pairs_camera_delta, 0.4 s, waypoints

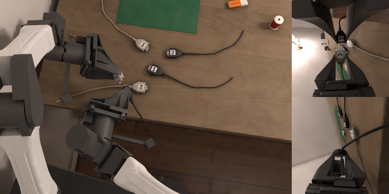R -56 -9 810, 14 -89 44, -37 37 85, 30. L -85 -62 812, 92 12 38, -39 36 84, 30. Camera 856, 0 -25 -97

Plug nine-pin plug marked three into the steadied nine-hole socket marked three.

R: position x=+0 y=+0 z=+0 grip=-10 | L: position x=+2 y=+8 z=+8 rotation rx=-1.0 ry=+0.5 rz=-1.3 grip=-10
